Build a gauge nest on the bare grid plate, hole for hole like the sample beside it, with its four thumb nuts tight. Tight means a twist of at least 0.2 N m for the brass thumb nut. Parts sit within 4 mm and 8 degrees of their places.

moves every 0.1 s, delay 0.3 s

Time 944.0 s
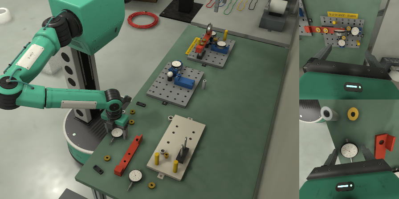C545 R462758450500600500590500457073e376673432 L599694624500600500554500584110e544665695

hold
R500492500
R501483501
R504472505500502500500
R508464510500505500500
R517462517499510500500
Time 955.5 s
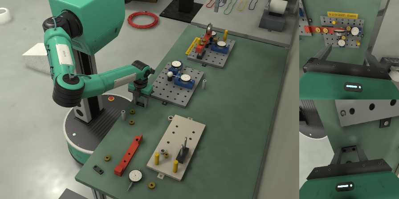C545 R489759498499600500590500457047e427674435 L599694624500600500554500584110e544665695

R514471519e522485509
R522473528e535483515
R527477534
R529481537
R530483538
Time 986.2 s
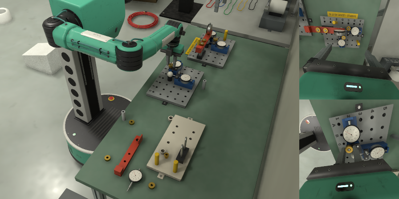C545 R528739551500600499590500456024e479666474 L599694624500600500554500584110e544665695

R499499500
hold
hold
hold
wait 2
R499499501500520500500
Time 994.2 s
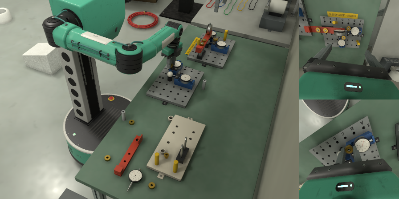C545 R528741551500600500576500564024e479669474 L599694624500600500554500584110e544665695

R499499501500554500500
R499499501500554500500
R499499501500554499500
R499499501500555499500
R499499501500555499500e501495502
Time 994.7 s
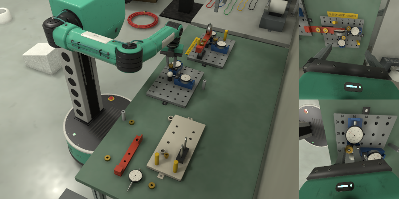C545 R528741551499600499594500466024e479668474 L599694624500600500554500584110e544665695

R499499501500554500500
R499499501499554500500
R499499500499554500500
R499499500499554499500
R499498500499555499500
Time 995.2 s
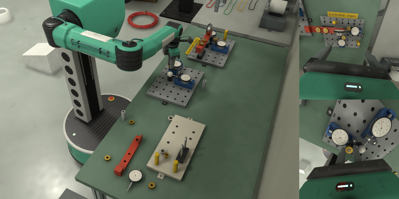C545 R528741551499600500519500402024e479666474 L599694624500600500554500584110e544665695

R499498500500555500500
R499498500500554500500
R499498500500554500500
R499498500500540500500
R499498500500518500500
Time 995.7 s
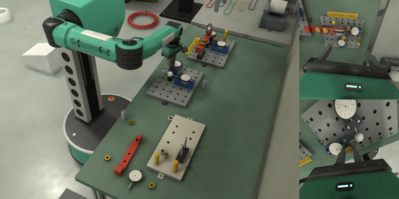C545 R528741551499600499424499435024e479665475 L599694624499600500554500584110e544665695

hold
hold
hold
hold
R498498500
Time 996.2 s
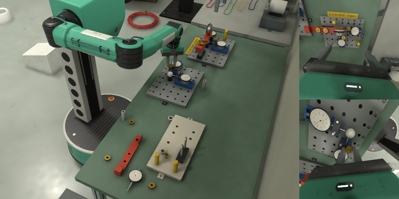C545 R528741551499600499401499486024e479664475 L599694624499600500554500584110e544665695

R498497500
hold
hold
R498497500500500500510
R498497500500500500507
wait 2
R499500499500495500500
R499500499500475500500e500500500
R499500500500455500500
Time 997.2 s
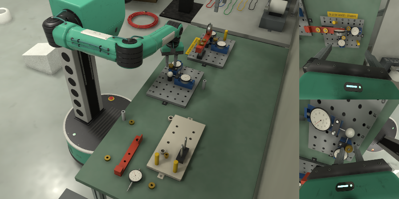C545 R528740551499600499401499486031e479664475 L599694624500600500554500584110e544665695

R498499500500447500500
R498499500501445500500
R499499499501445500500
R499499499500446500500
R499499500500446500500
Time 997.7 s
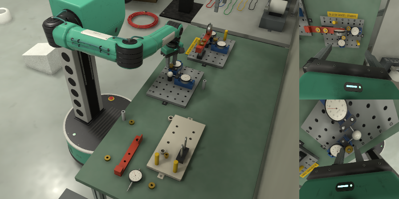C545 R528740551499600499425499434031e479665475 L599694624499600500554500584110e544665695

R498499500500445500500e501502501
R498499500500446500500
R499499500501446500500
R499500500501446500500
R499499499500446500500
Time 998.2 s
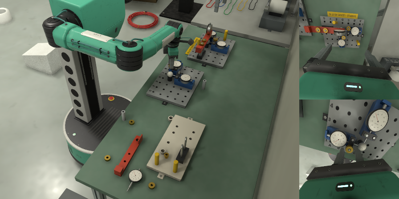C545 R528740551499600499519499402031e479666475 L599694624499600500554500584110e544665695

R499499499500445500500
R499499500501446500500e500500500
R498499500501446500500
R498499500500445500500
R499499500500445500500
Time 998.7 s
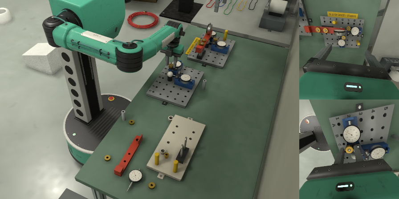C545 R528740551500600499594500467031e479668474 L599694624499600500554500584110e544665695

R499499500500446500500
R499499499500446500500
R498499499500446500500
R498499500500446500500
R499500500500445500500
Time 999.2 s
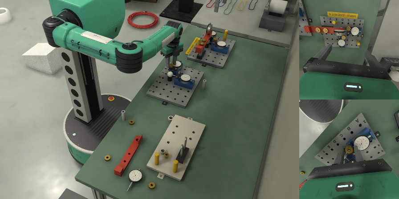C545 R528740551500600499577500564031e479669474 L599694624500600500554500584110e544665695

R499499500500445500500
R499499500500451500500
R499499499500471500500
hold
R498499500500499500500
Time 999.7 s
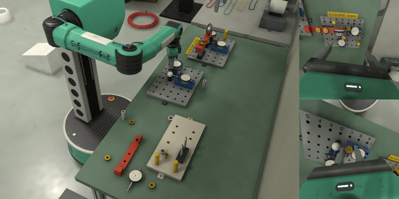C545 R528740551500600500483500598031e479670474 L599694624500600500554500584110e544665695

R498499500500500500482
hold
hold
hold
R499499500500506500500
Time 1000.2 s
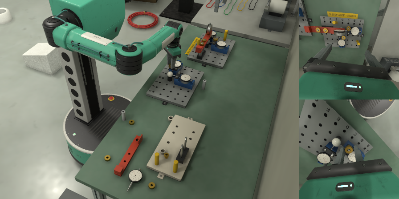C545 R528740551500600499458500591025e479670474 L599694624500600500554500584110e544665695

R499499500500526500500e501497502
R499499500500545499500
R499499500499553499500
R499499500499554500500
R498499500500554500500
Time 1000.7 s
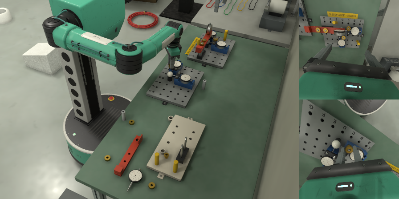C545 R528740551499600500484500599025e479670474 L599694624500600500554500584110e544665695

R498499500500554500500
R498499500500555500500
R498499500500555500500
R498499500499554500500
R498499500499554500500e502497503
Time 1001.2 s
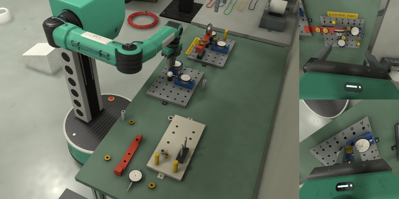C545 R528740551500600500576500564025e479669474 L599694624499600500554500584110e544665695

R498499500500555500500
R498499500500555500500
R498499500500554500500
R498499500500554500500
R498499500500555500500e501497502
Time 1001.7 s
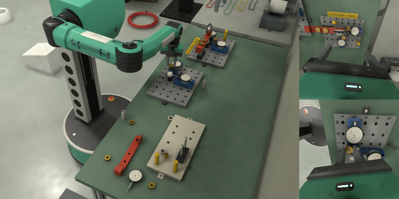C545 R528740551500600499594500466025e479668474 L599694624500600500554500584110e544665695

R498499500500555500500
R498499500500555500500
R498499500500554500500
R498499500499554500500
R498499500499554500500
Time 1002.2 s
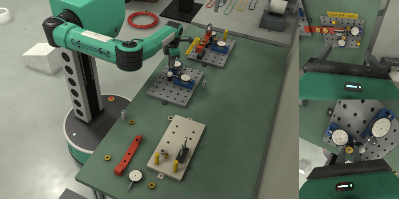C545 R528740551500600499518499402025e479667474 L599694624499600500554500584110e544665695

R498499500500554500500e502495504
R498499500500555500500
R498498500500555500500
R498498500500549500500
R498498500500529501500
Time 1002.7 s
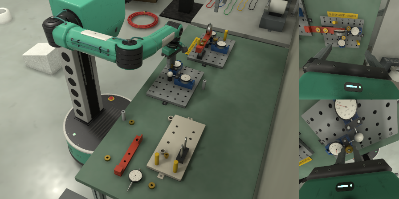C545 R528740551500600500425500434025e479665475 L599694624500600500554500584110e544665695

hold
R498498501499501500500
hold
hold
R498498501501500501510
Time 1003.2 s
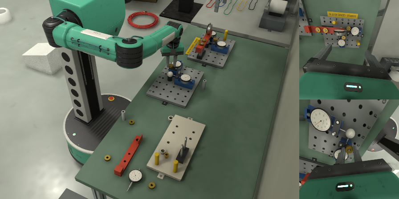C545 R528740551500600500401500486025e479664475 L599694624499600500554500584110e544665695

R498498500501500501507
R498499500500499500500
hold
R499500499500498500500
R499500499500491500500
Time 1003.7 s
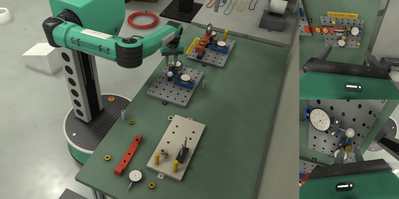C545 R528740551499600500401499486032e479663475 L599694624500600500554500584110e544665695

R499500500500481500500
R499500500500465500500
R499500500500453500500
R499499500500449500500
R499499500501447500500
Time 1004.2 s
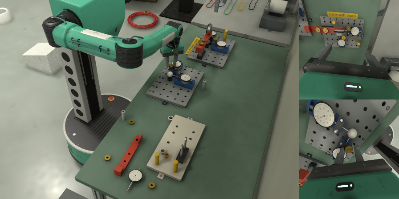C545 R528741551499600499407499464032e479664475 L599694624500600500554500584110e544665695

R498499500501447500500
R498499499500447500500
R499499499500447500500e500500500
R499499500500447500500
R499499500500448500500
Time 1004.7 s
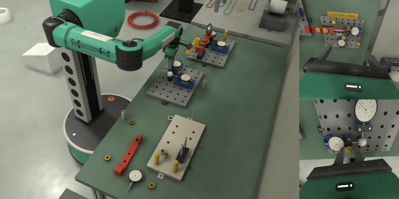C545 R528741551499600499478499402032e479666475 L599694624500600500554500584110e544665695

R499499500501447500500
R499499499501447500500
R498499499500448500500
R498499500500447500500
R499500500501447500500
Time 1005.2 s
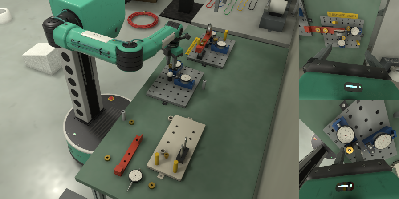C545 R528741551499600499572500430032e479667475 L599694624500600500554500584110e544665695

R499500500501447500500e500501500
R499499500500447500500
R499498500500447500500
R498499500500448500500
R498499499500448500500
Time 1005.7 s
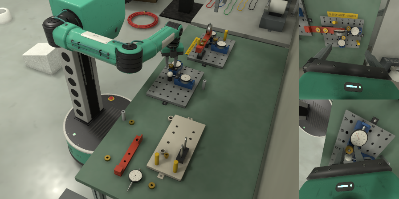C545 R528741551500600499597500524032e479668474 L599694624500600500554500584110e544665695

R499499499500447500500
R499499500500447500500
R499500500500447500500
R498499500500447500500
R498499499500453500500
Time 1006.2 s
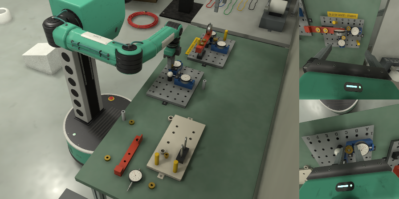C545 R528741551500600500532500595032e479669474 L599694624500600500554500584110e544665695

R499499499500472500500
hold
R499499500500499500500
R498499500500500500482
hold
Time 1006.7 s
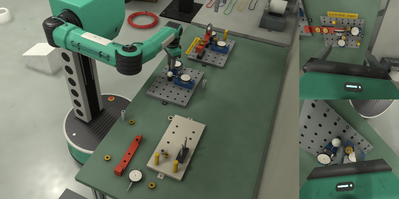C545 R528741551500600500458500591032e479670474 L599694624500600500554500584110e544665695

R499499500
hold
R499499500500505500500e501497502
R499499500500526500500
R498499500500545500500
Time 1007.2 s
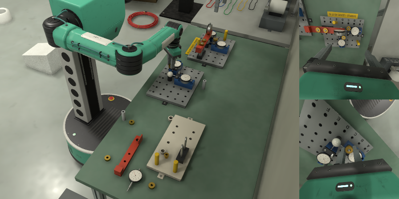C545 R528741551500600500458500591024e479670474 L599694624500600500554500584110e544665695

R498499500500553500500
R498499500500554500500
R498499500499554500500
R498499500499555500500
R499499500500555500500
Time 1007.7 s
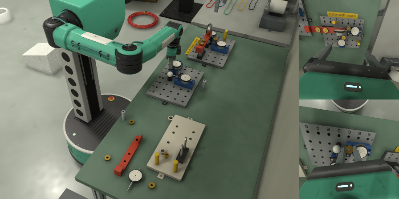C545 R528741551499600500524500597024e479669474 L599694624499600500554500584110e544665695

R499499500500555500500
R498499500500554499500
R498499500499554499500
R498499500500555500500
R498499500500555500500e502497503
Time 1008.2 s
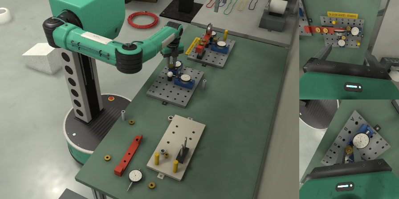C545 R528741551500600500596500528024e479669474 L599694624500600500554500584110e544665695

R498499500500554500500
R498499500500554500500
R498499500500555500500
R498499500500555500500
R498499500500555500500
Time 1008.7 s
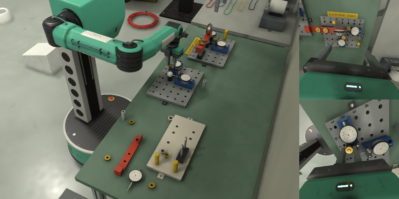C545 R528741551500600499573499432024e479667474 L599694624500600500554500584110e544664695

R498499500499554500500e501497502
R498499500499554500500
R498499500500555500500
R498499500500555500500
R498499500499554500500e502495504
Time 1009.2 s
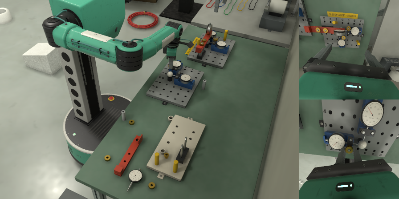C545 R528741551500600499478499403024e479667474 L599694624500600500554500584110e544665695

R498499500499554500500
R498499500500549501500
R498499500500529501500
R498499501500510500500
hold
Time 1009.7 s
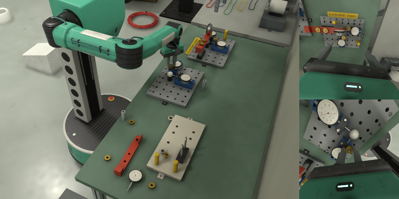C545 R528741551500600499405500469024e479664475 L599694624500600500554500584110e544665695

hold
R499499500500500500500
hold
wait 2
R499499500500500500500
hold
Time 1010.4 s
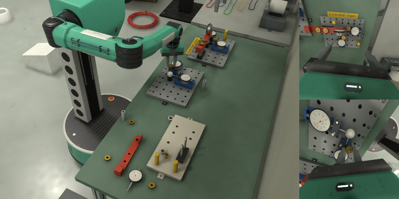C545 R528741551500600499401500487024e479664475 L599694624500600500554500584110e544665695

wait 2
R498499500500500500510
R498499500500500499507
hold
R499499499500500500500
R499499499500499500500
R499499500500482501500
R498499500500460501500
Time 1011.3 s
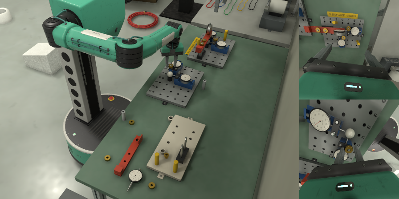C545 R528741551500600499401500487031e479664475 L599694624500600500554500584110e544665695

R498499501500448500500
R499499500501446500500
R499499500501445500500
R499499499500446500500
R498499499500446500500
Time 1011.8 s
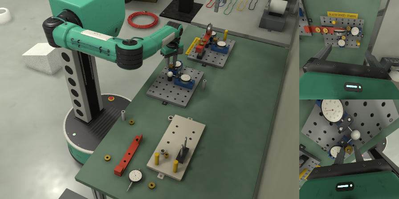C545 R528741551499600499419499441031e479665475 L599694624500600500554500584110e544665695

R499499500500446500500e500500500
R499499500500445500500
R499499500500445500500
R499499500501445500500
R499499500501446500500
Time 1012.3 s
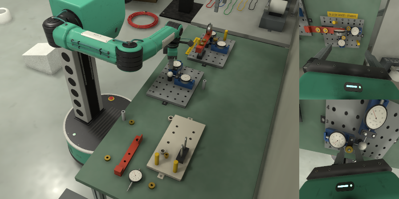C545 R528741551499600499510499401031e479667475 L599694624500600500554500584110e544665695

R498499500501446500500
R498499500500446500500
R499499499500446500500e500499500
R499499500500446500500
R499499500500446500500
